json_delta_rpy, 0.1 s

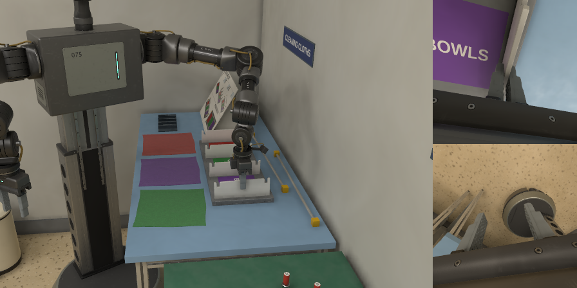R 391 -370 974, -1 0 -100, -86 -51 1, 60. L 501 382 869, 2 2 -100, 89 -46 0, 5. Base. Camera 1580 -492 1662, -75 52 -41, 57 82 1

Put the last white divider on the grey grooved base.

{"left": {"position": {"x": 0.3, "y": 0.5, "z": -2.3}, "rotation": {"roll": -0.4, "pitch": 0.3, "yaw": 0.0}, "grip": 0.00}}
